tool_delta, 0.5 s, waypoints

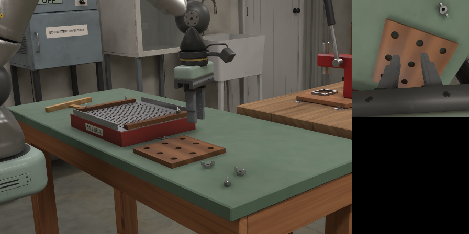R 35 272 1108, 0 100 0, -49 0 -87, 30. Base. Camera 369, -1 24 97, 100 5 0

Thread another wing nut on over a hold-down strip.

R558566530501500439500 B500499500
